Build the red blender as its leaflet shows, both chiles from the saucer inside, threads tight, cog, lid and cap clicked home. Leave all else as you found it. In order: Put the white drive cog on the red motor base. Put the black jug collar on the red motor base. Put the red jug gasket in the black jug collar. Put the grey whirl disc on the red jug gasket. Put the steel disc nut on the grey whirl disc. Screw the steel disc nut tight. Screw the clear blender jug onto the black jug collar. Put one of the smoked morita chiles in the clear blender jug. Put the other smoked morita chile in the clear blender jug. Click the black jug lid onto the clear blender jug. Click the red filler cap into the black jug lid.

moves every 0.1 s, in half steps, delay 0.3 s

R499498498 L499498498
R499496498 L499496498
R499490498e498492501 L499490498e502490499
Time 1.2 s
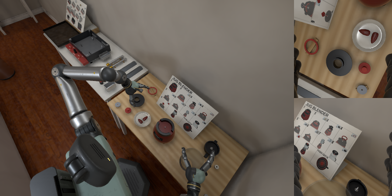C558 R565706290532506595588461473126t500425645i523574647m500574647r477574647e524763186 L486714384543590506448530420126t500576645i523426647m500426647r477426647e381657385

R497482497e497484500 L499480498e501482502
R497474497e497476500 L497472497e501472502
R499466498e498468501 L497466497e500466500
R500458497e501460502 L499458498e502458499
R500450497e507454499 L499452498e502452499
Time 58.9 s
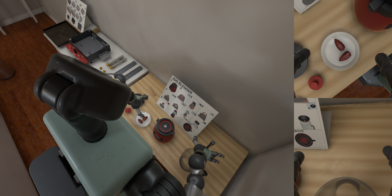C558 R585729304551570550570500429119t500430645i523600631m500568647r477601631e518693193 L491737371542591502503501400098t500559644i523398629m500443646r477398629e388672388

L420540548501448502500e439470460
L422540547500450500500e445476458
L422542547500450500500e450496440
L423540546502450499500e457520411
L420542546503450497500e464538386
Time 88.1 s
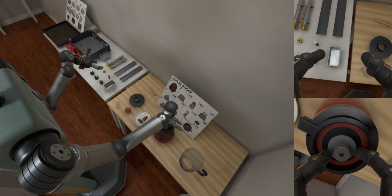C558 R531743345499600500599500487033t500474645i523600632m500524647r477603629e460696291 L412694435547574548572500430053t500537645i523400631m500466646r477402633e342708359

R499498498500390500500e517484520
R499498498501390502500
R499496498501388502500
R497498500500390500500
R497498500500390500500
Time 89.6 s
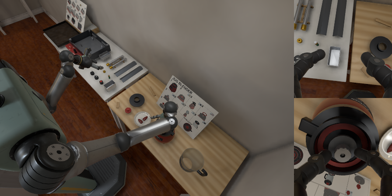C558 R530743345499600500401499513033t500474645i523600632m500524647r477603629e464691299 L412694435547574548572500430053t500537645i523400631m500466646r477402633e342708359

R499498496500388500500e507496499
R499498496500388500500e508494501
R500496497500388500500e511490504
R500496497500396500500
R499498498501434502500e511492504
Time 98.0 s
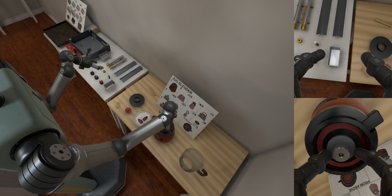C558 R530743346500600500477500597032t500474645i523600632m500524646r477602629e459696293 L412694435547574548572500430053t500537645i523400631m500466646r477402633e342708359

R497498497500388500500
R497498497500386500500
R499496496498386501500e519484513
R499498496498388501500e512490505
R500498497501386502500e508496501
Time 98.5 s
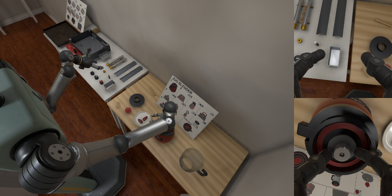C558 R530743345500600500407500537032t500474645i523600632m500524646r477602629e462693297 L412694435547574548572500430053t500537645i523400631m500466646r477402633e342708359

R499498496501388502500e507496499
R500498497500388500500e508494501
R499498498500384500500
R500498497500394500500e514490504
R500496500500434500500
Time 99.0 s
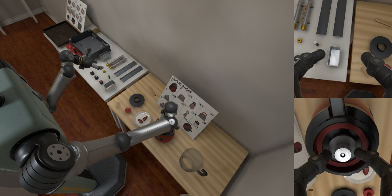C558 R530743345499600500430500429032t500474645i523600632m500524646r477602629e464690299 L412694435547574548572500430053t500537645i523400631m500466646r477402633e342708359

R497498497500476500500
hold
hold
R499498498500502500500t500501500i500503497m500499500
R499498498500504500500t500505500m500495500
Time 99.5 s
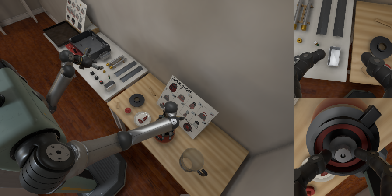C558 R530743345499600500496500400032t500474645i523600632m500524646r477602629e466689300 L413694436547574548572500430053t500537645i523400631m500466646r477402633e342708359

R497498497500510500500t500508500
R496498498500520500500t500504500m500495500
R496498498500554500500t500504500i500503497m500495500
R496498498502588499500t500499500m500495500
R497498500500604497500t500505499i500503498m500493498r500499501
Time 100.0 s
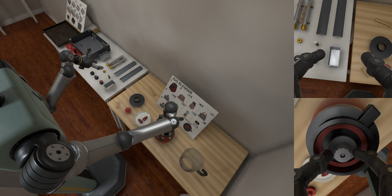C558 R530743345499600500492500400025t500478645i523600632m500521646r477602629e466689300 L413694435547574548572500430053t500537645i523400631m500466646r477402633e342708359

R499498498499606498500t500515494i500500499m500479490r500496504
R499498498500606500500t500525489i500497503m500468482r500494505
R499498498500606500500t500524489i500494505m500468482r500494505
R497498500500608500500t500524489i500494505m500468482r500494505
R497500500502608499500i500494505r500494505
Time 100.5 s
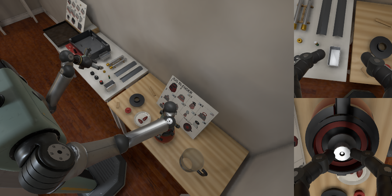C558 R530743345500600500425499434018t500480645i523600631m500516646r477602630e462693297 L412694435547574548572500430053t500537645i523400631m500466646r477402633e342708359

R497498500500606497500t500523490i500493505m500468483r500493505
R496498498499606498500i500494504
R497500500500606500500
R497500500500608500500t500522490i500497502m500469483r500496502
R496500498500606500500i500497502m500469484r500496502
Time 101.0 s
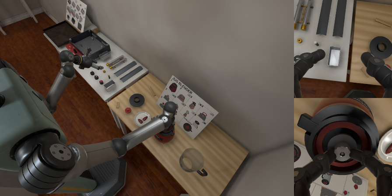C558 R530744345500600500404500529016t500481644i523592638m500516646r477592638e459696293 L413694435547574548572500430053t500537645i523400631m500466646r477402633e342708359

R496500498500608500500r500496502
R497500500500608500500i500499500r500495503
R496500501500606500500
R496498501500606500500i500499500r500496502
R496500501500606500500i500497502r500499500
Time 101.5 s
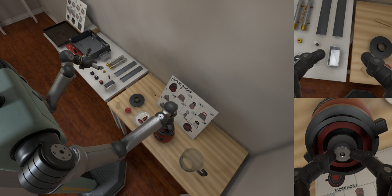C558 R530744345499600500474500597017t500481644i523586642m500516646r477585642e459697290 L413694435547574548572500430053t500537645i523400631m500466646r477402633e342708359

R497500500500608500500i500495502r500499500
R497500500500606500500i500497502r500498500
R496500501500606500500
R496500501497606500500i500498501r500498501
R497500500497608500500i500500499
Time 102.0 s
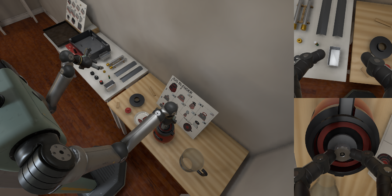C558 R531744345499600500568500574017t500481644i523583643m500516646r477581644e461697288 L413694435547574548572500430053t500537645i523400631m500466646r477402633e342708359

R498498501500606500500e522484513
R498498501500606500500i500499500
R498498501500606500500i500497501
R498498501500606500500
R499498498499606498500
